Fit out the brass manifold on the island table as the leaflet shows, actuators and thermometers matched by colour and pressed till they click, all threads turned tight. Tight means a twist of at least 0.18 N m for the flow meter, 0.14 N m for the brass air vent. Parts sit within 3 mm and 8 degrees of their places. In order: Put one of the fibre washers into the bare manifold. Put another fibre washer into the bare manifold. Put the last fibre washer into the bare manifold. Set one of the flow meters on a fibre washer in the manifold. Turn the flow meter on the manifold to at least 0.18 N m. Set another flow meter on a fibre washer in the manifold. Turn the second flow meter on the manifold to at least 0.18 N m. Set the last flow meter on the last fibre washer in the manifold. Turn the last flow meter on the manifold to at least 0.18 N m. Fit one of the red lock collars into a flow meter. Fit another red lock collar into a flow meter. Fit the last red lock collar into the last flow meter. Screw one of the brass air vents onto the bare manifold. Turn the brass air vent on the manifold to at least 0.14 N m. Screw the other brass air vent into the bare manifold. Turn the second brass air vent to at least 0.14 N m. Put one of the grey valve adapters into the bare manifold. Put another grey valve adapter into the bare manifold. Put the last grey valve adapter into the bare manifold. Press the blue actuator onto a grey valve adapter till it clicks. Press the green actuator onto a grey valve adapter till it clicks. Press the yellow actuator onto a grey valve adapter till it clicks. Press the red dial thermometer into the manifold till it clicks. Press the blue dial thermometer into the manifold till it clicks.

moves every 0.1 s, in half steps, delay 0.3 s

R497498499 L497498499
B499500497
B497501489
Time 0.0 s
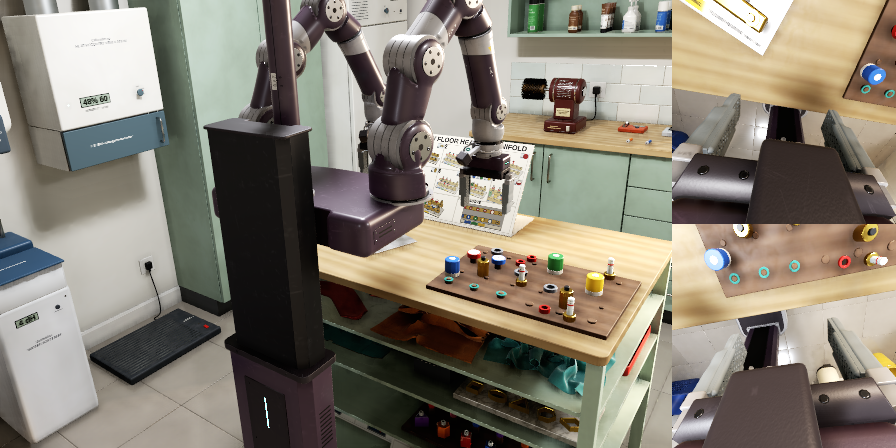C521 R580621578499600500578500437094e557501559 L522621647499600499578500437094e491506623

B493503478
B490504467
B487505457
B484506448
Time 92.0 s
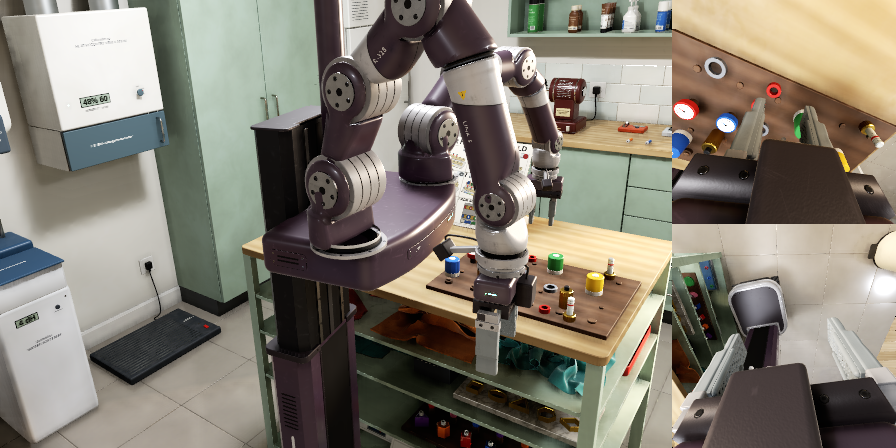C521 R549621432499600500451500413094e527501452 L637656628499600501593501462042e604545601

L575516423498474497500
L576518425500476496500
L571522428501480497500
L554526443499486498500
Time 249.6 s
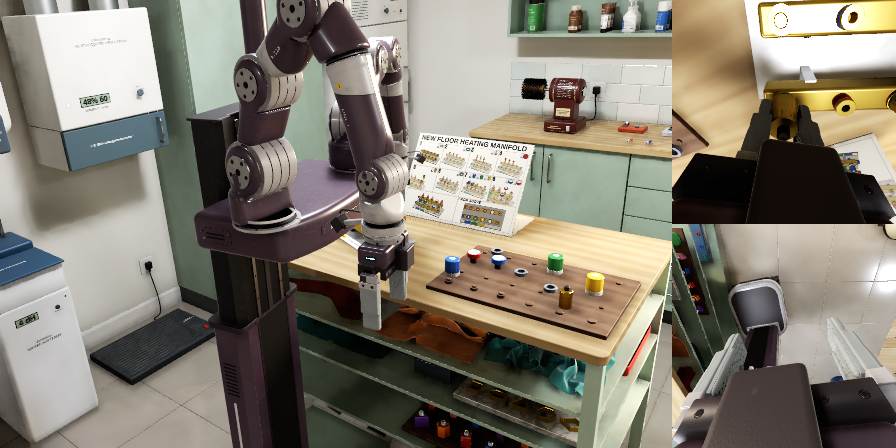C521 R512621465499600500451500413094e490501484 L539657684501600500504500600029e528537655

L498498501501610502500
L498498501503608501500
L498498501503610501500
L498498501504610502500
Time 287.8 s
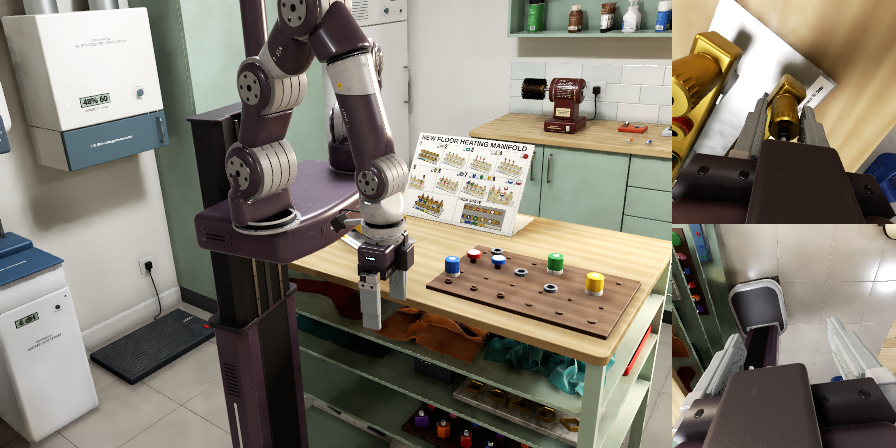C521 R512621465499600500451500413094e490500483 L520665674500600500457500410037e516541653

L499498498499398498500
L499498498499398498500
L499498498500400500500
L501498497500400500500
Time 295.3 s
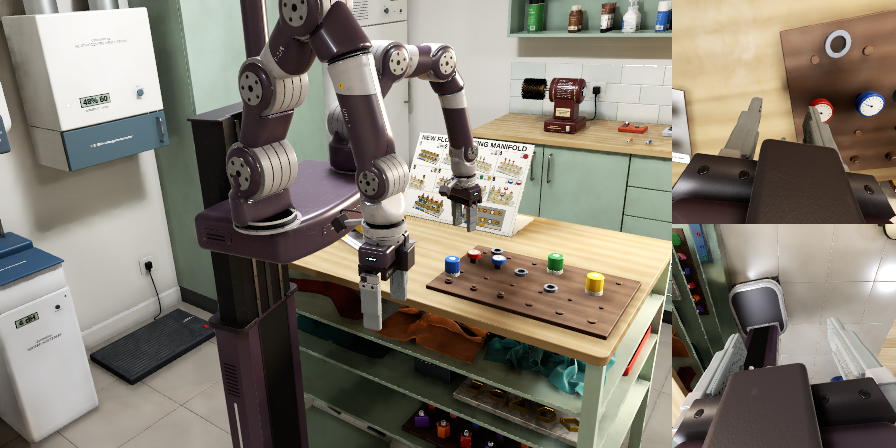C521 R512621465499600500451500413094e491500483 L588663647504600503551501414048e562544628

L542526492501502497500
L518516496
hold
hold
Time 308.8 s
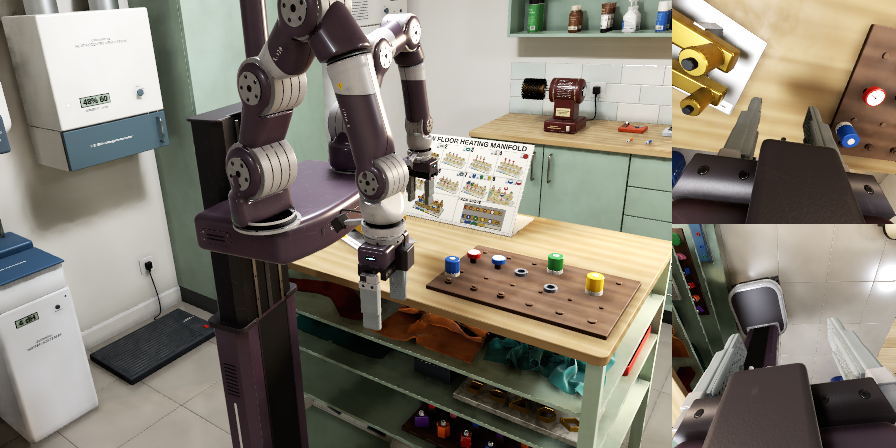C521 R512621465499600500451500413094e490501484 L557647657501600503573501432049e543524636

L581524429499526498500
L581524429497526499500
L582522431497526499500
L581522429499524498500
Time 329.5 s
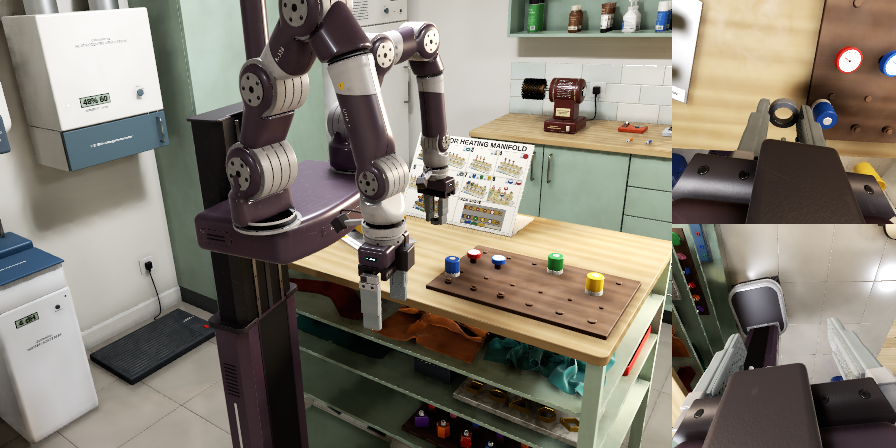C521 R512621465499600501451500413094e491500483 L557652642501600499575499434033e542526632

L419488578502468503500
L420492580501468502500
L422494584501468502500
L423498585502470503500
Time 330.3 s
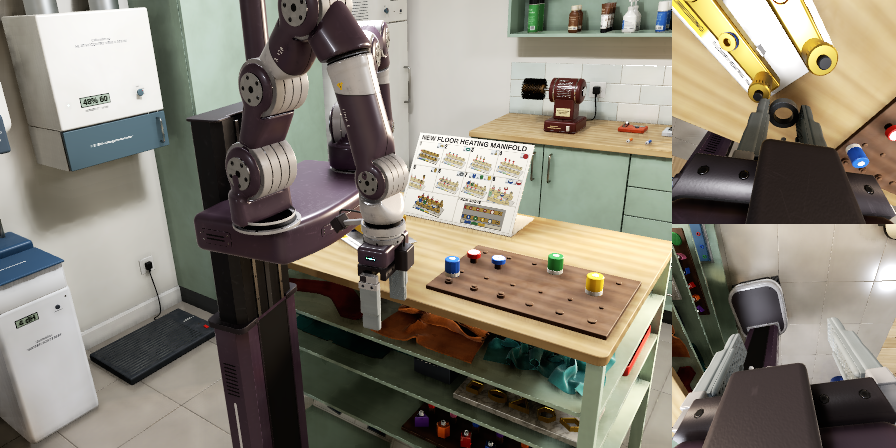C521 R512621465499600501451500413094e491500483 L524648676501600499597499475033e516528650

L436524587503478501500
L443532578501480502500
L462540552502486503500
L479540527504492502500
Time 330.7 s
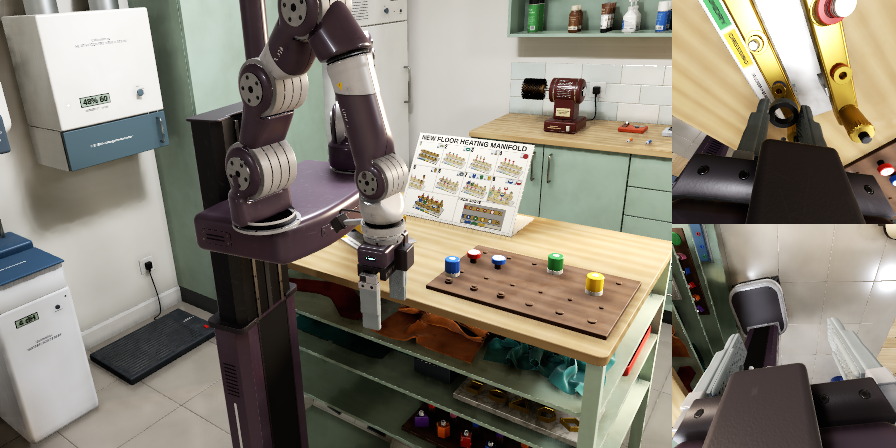C521 R512621465500600501451500413094e491500483 L509652697501600499600499495033e507537659

L492524510
hold
hold
L499498498
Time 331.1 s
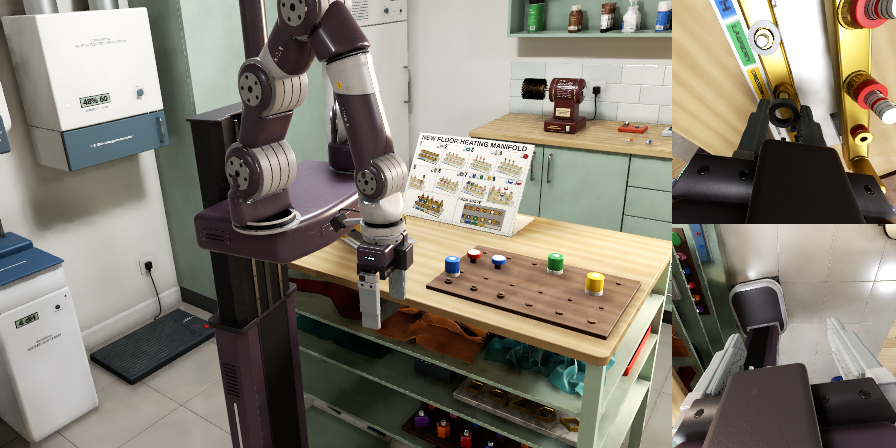C521 R512621465500600500451500413094e491500483 L503660705500600500600500502033e504546663

hold
hold
hold
L501500497
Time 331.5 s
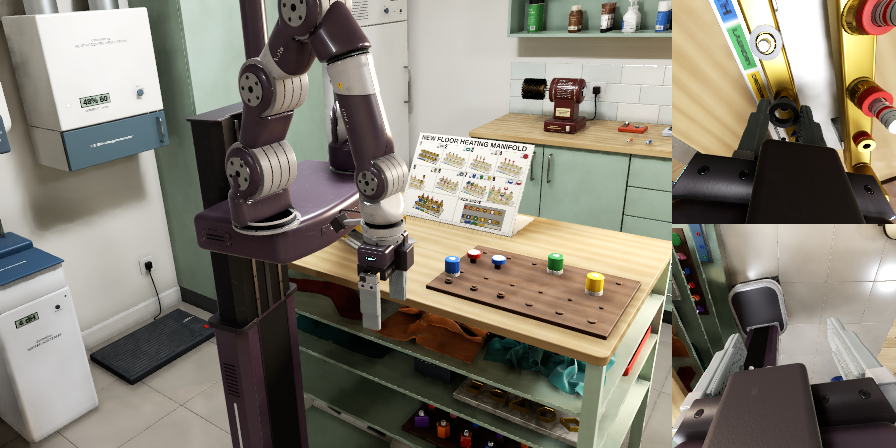C521 R512621465500600500451500413094e491500483 L503660705500600500600500502033e504546663

hold
L501498497
hold
hold
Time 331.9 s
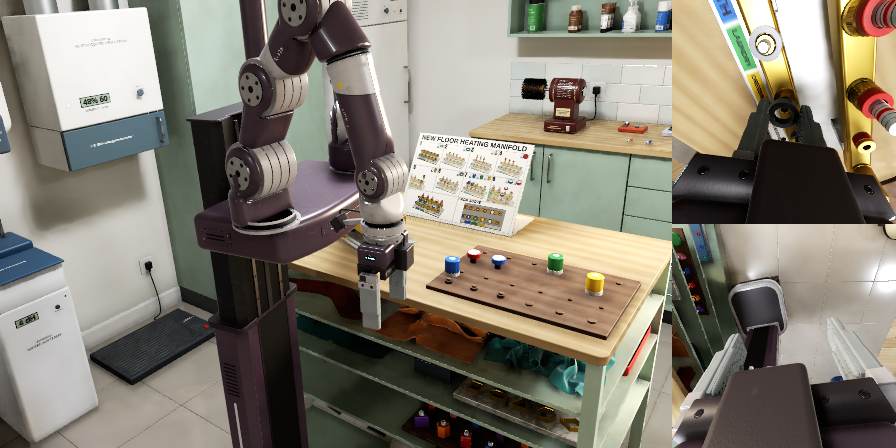C521 R512621465500600500451500413094e491500483 L503660705500600500600500502033e504547663

hold
L501502497
L501504497
L499504498
L499504498
L499504498
L501504497
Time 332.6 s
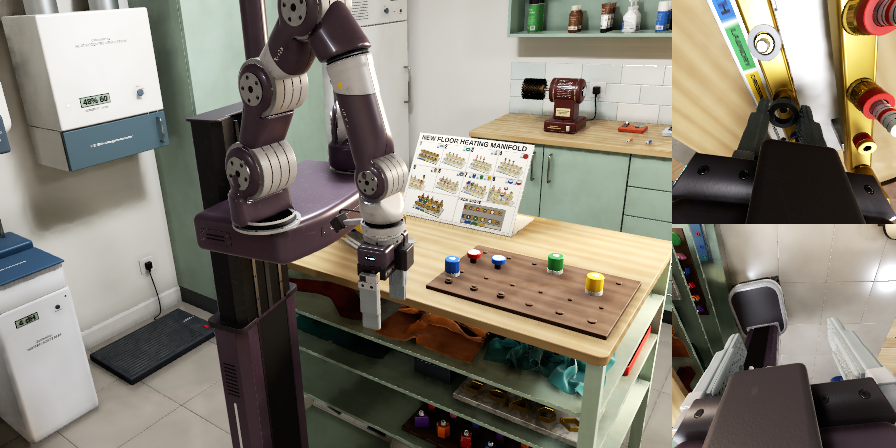C521 R512621465500600500451500413094e491500483 L504661705500600500600500502033e505547664

L501504497
L501506497
L499506498
L499508498
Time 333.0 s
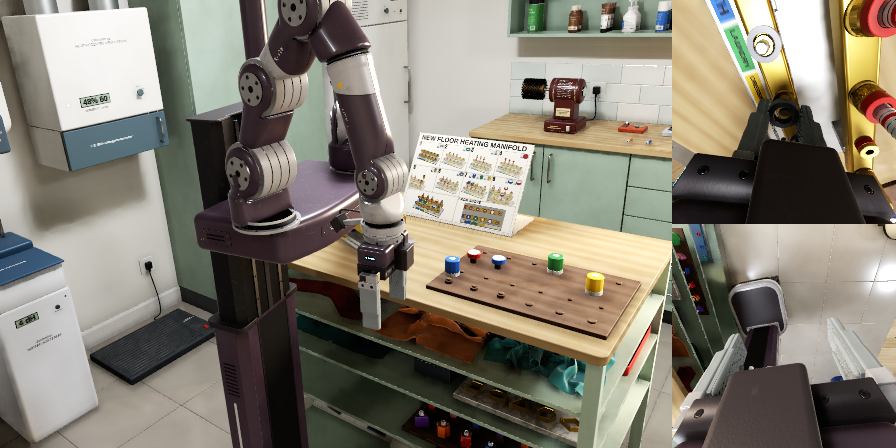C521 R512621465500600500451500413094e491500483 L504663705500600500600500502033e505548664

L499508498
L501508497
L501508497
L499508498
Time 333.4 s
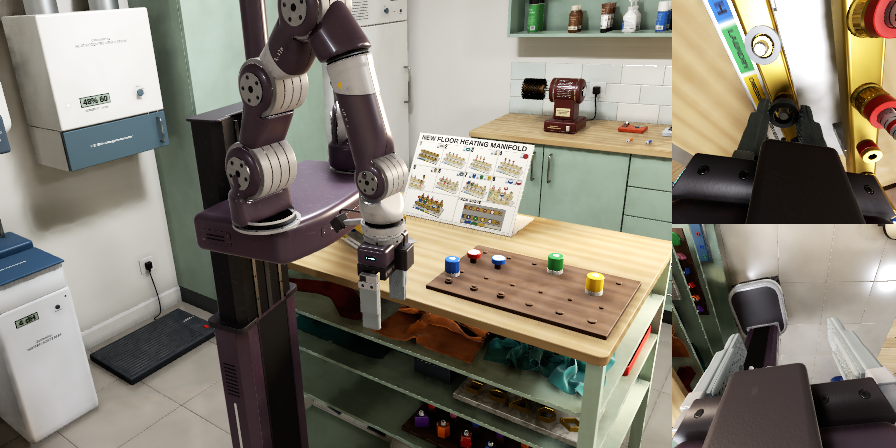C521 R512621465500600500451500413094e491500483 L503664705500600500600500502033e505550664

L499508498
L499508498
L499508498
L499506498
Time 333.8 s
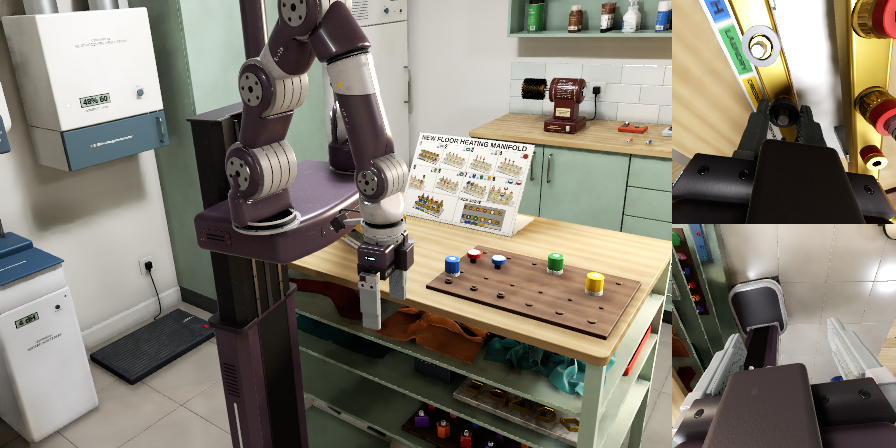C521 R512621465499600500451500413094e491500483 L504667705500600500600500502033e505552665

hold
hold
hold
L499500498500498500513
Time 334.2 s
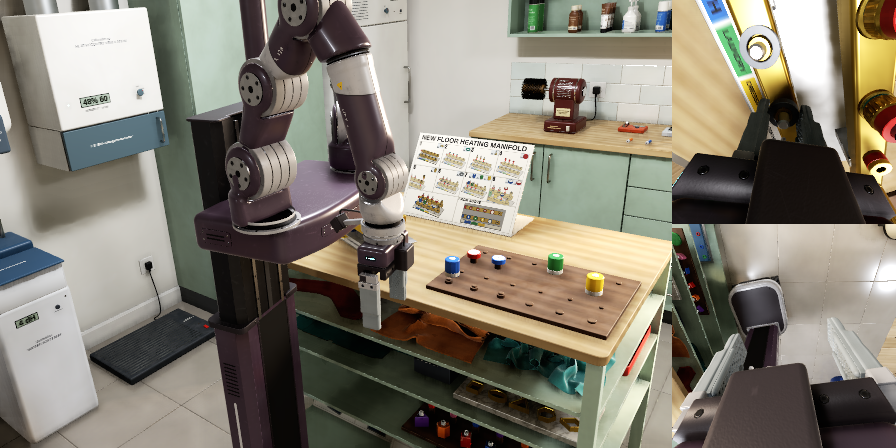C521 R512621465500600500451500413094e491500483 L504668705500600500600500502033e504553665

L499498498
L499498498500500500500
L499496498
hold
hold
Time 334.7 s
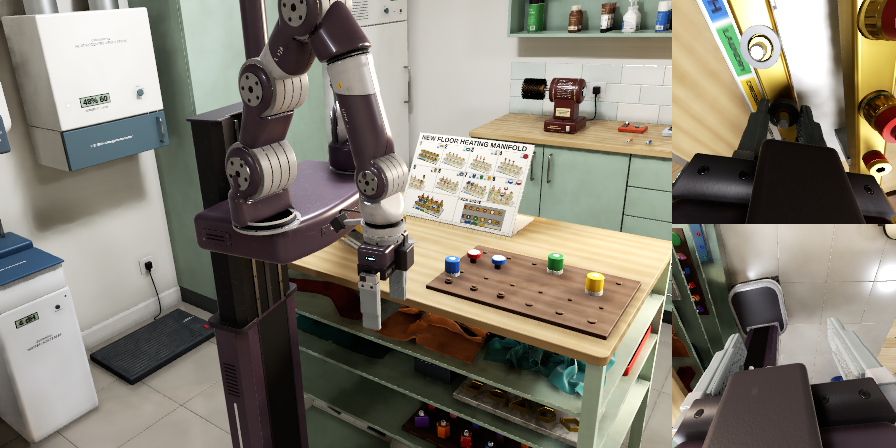C521 R512621465499600500451500413094e491500483 L503668705500600500600500502037e504553665

L501498497
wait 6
L501498497
hold
hold
hold
L500476496
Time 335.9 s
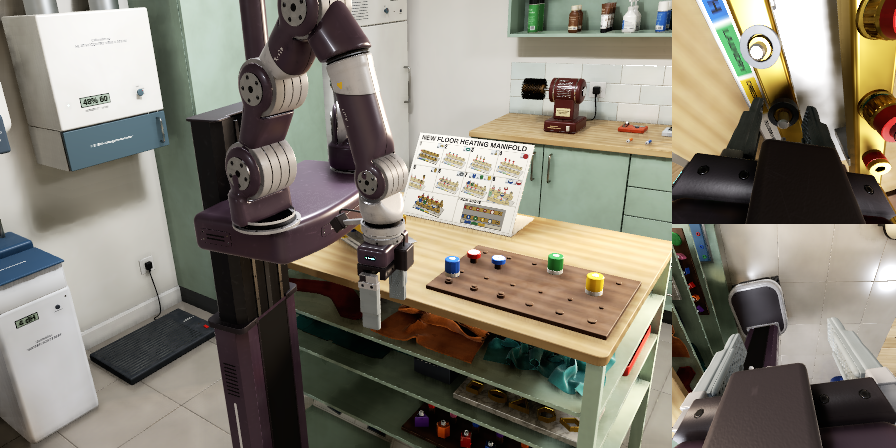C521 R512621465500600500451500413094e491500483 L504668705500600500600500502046e504553665

L502452492500504500500
L508432471500510500500
L515424448500516500508
L525434426502522499500
L531452410500526500500
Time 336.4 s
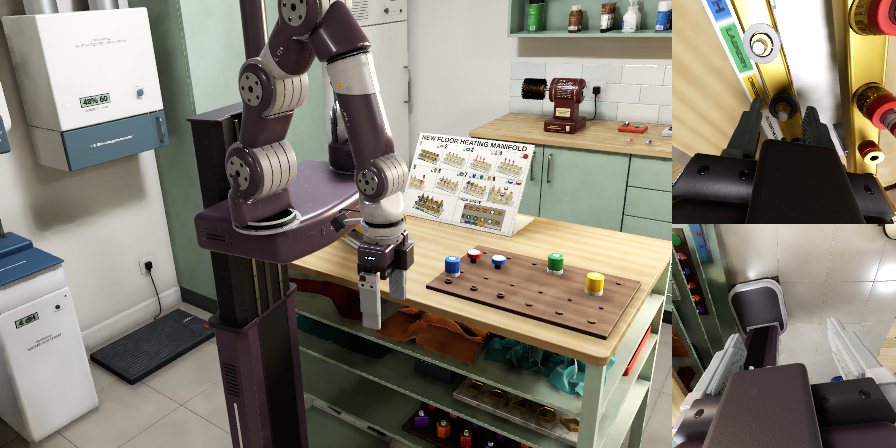C521 R512621465500600500451500413094e491500483 L504661703500600500600500500046e505544662

L539472403500528500500
L547486401500528500500
L553496403500530500500
L559502405499532498500
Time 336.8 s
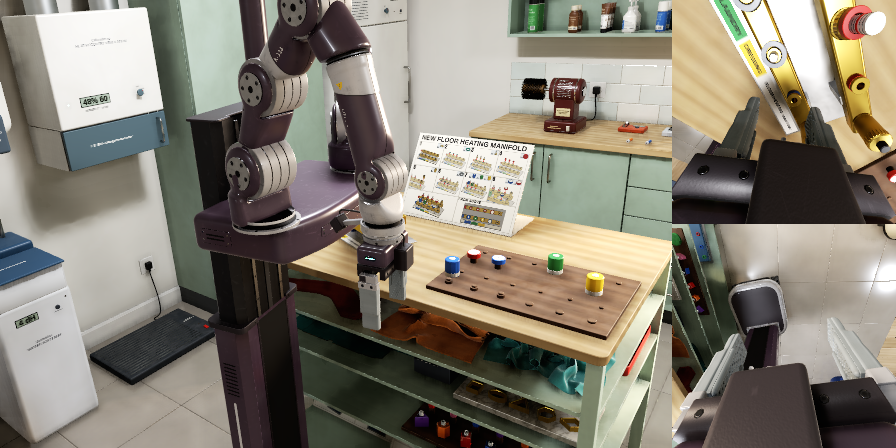C521 R512621465500600500451500413094e491500483 L509649687500600502599500483054e509529652

L563508409499532498500
L567512411501532497500
L571514414501534497500
L571516414500534500500
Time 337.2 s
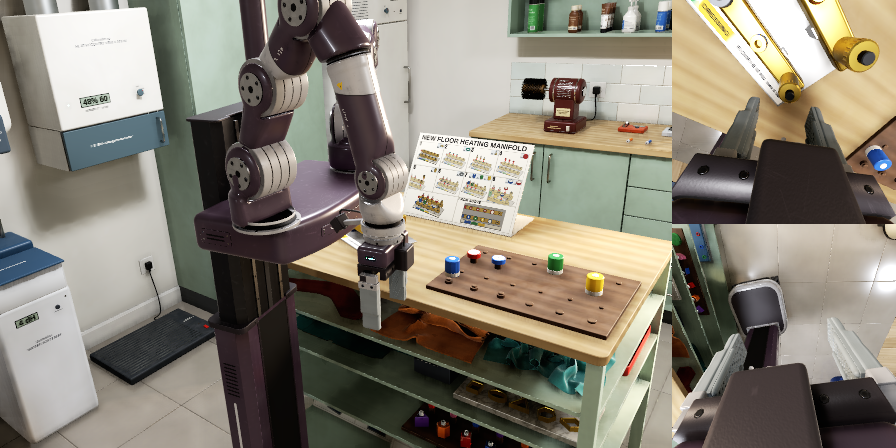C521 R512621465499600500451500413094e491500483 L523649665501600503591500459054e518524644

L573518417501534497500
L575518420501534497500
L575516420501532497500
L575518420499530498500
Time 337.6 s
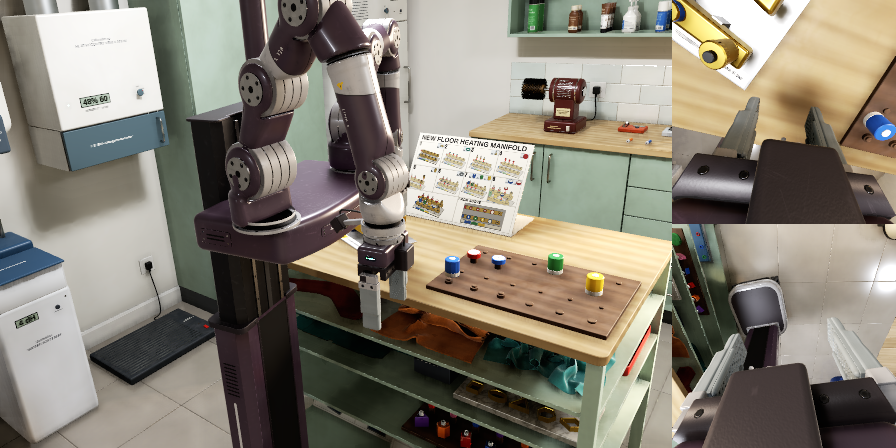C521 R512621465499600500451500413094e491500483 L538653647502600504578501438054e530527634

L578520421498528497500
L578522421498528497500
L575530423500526496500
L567538430500522496500
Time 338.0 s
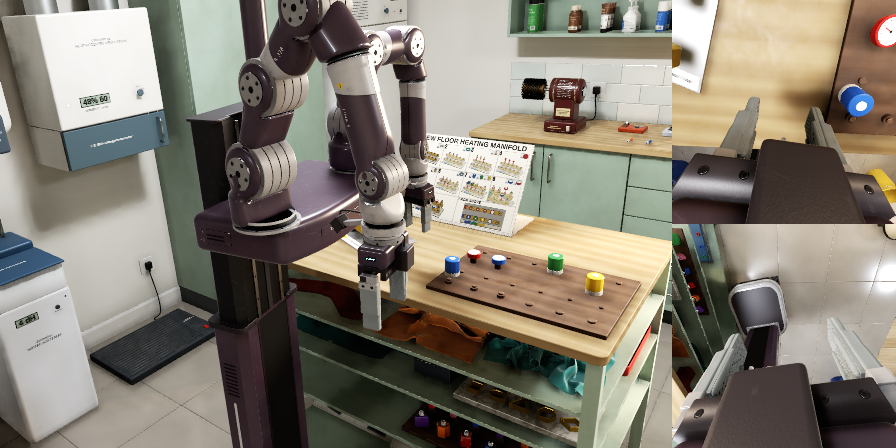C521 R512621465499600500451500413094e491500483 L553658630503600504563501422054e543531621

L548540449498514497500
L529536470498510497500
L513522487
hold
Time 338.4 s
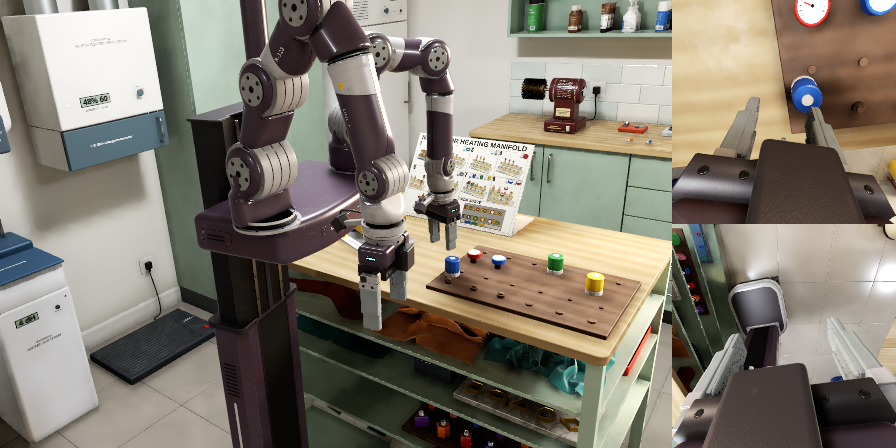C521 R512621465499600500451500413094e491500483 L565665617505600505551502414054e554539610

hold
hold
hold
hold
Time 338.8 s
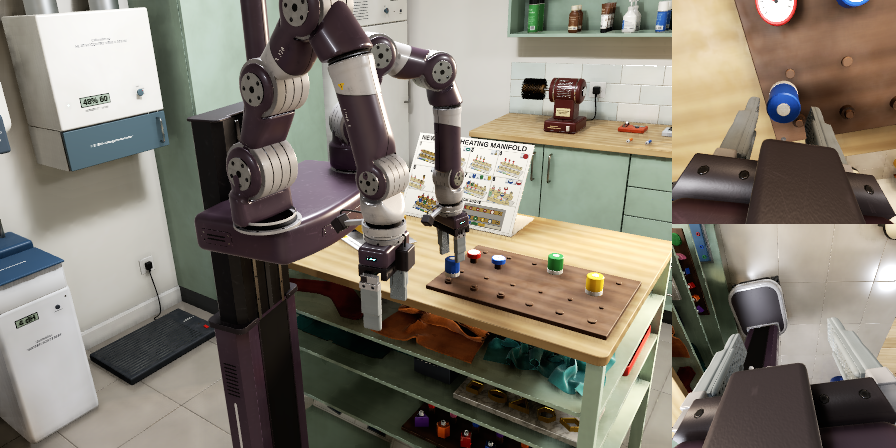C521 R512621465499600500451500413094e491500483 L568669614506600504548500412054e554543609

L499498503
hold
hold
L498500501
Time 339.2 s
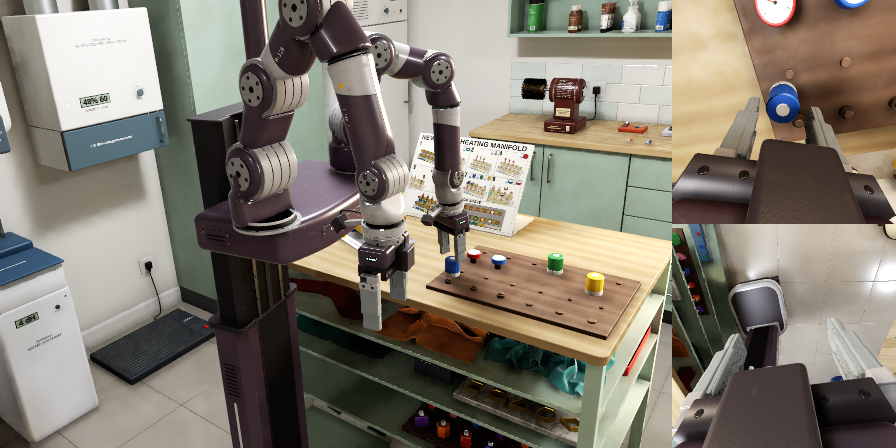C521 R512621465499600500451500413094e491500483 L568669614506600504548500412054e553543609

hold
hold
L497506499
L496516498
L496522498
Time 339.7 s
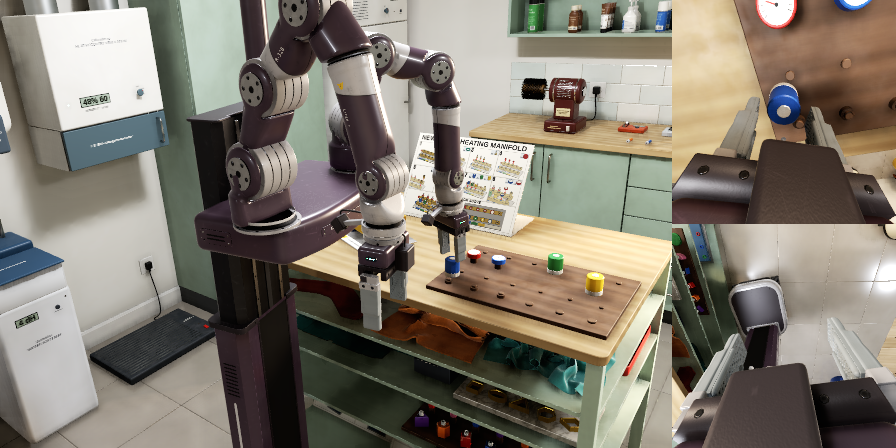C521 R512621465499600500451500413094e491500483 L568669615506600504548500412054e553543609

L497524499
L497522499
L500518500
L500512500
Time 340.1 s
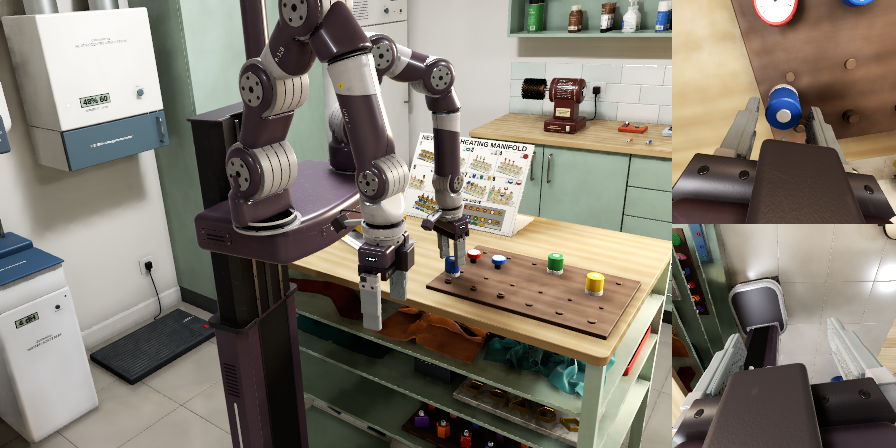C521 R512621465499600500451500413094e491500483 L568674614506600504548500412054e553548609

L497508499
hold
hold
hold
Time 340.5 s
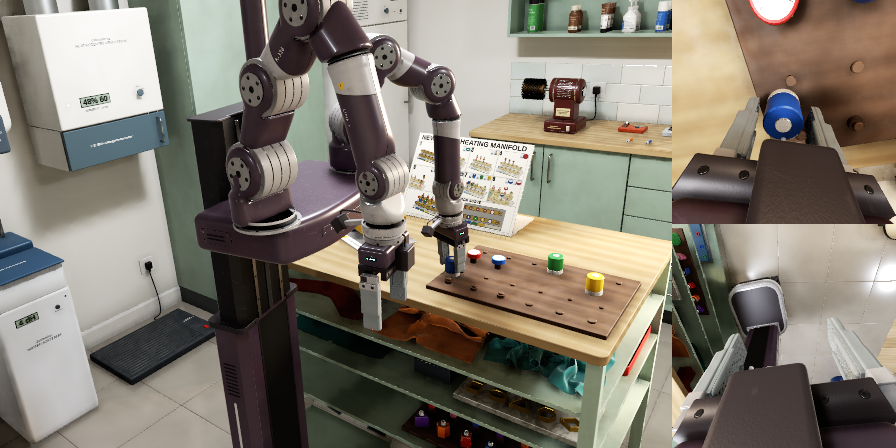C521 R512621465499600500451500413094e491500483 L568677614506600504548500412054e553551609

L498498501500500500460
L498498501500500500460
L498498501500500500460
L500498500500500500490
L497498499500500500490
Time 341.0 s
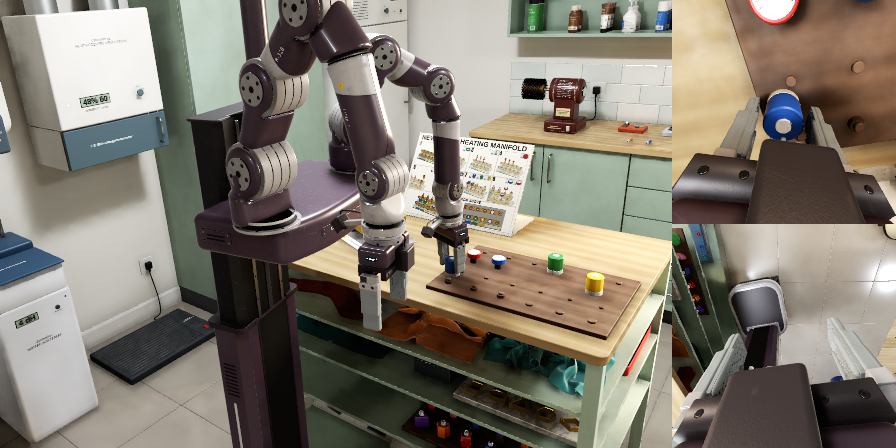C521 R512621465499600500451500413094e491500483 L568677614506600504548500412039e553551609

L497498499500500500490
hold
hold
hold
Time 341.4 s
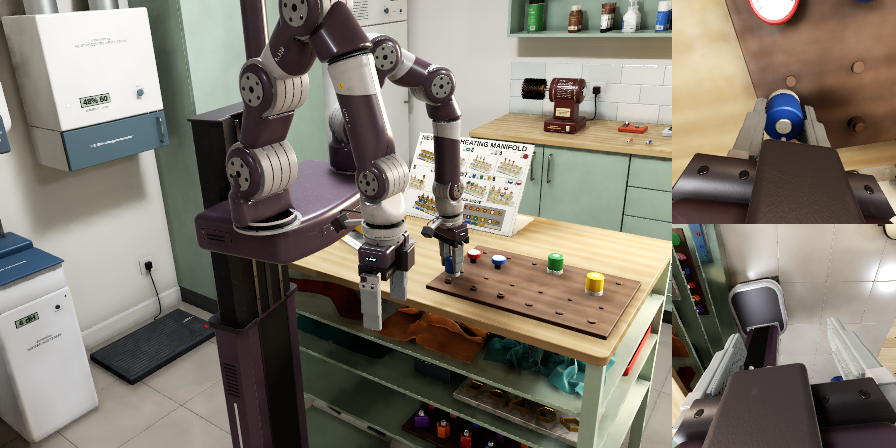C521 R512621465499600500451500413094e491500483 L568677614506600504548500412039e554551609

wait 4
L497498499
hold
hold
hold
L493480507
L486460516500496500500
L472448538500490500500
L456444562500486500500
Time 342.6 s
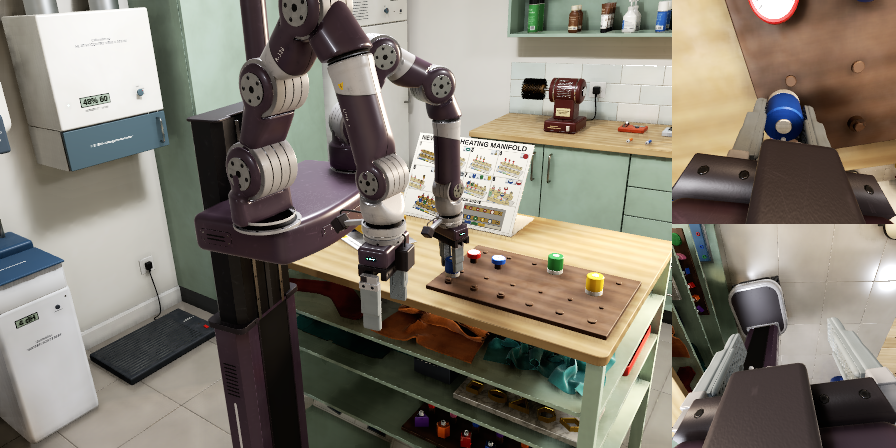C521 R512621465499600500451500413094e491500483 L567674615506600504548500412039e553549609

L446446576500482500500
L441450579501480502500
L442454581501478502500
L442456581501476502500
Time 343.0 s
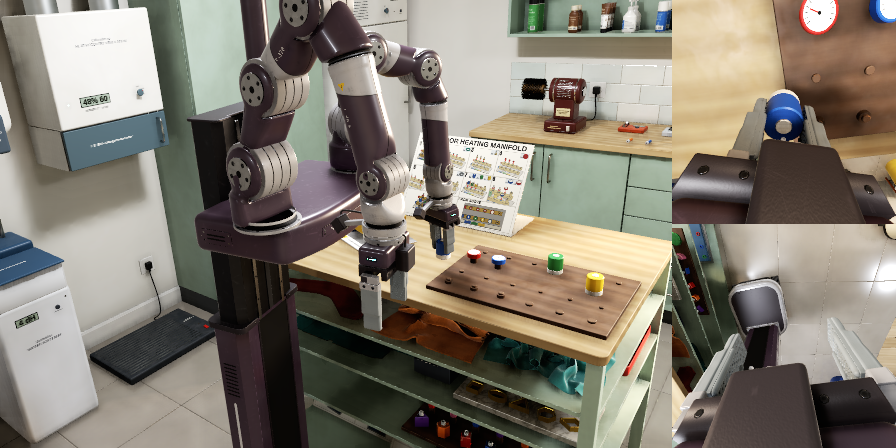C521 R512621465499600501451500413094e491500483 L559663628507600503558499418039e543539616

Re500502500 L441456579502476503500e479454569
Re498500501 L439456580502474503500e482452573
Re497500502 L437460581501474502500e470460566
L437464584501472502500e460472553
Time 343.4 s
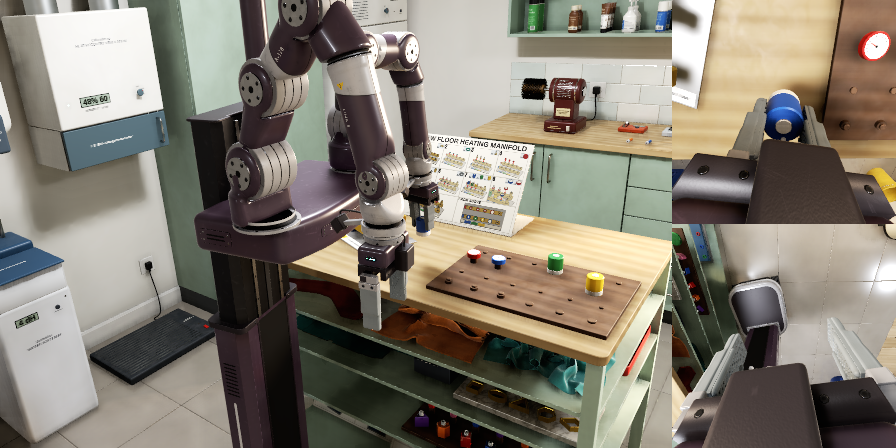C521 R512621465499600501451500413094e491500483 L549654643506600505569499428039e533529626

Re500498500 L437466584501472502500e459478544
L435470585501472502500
L435474585501470502500
L436478587501470502500
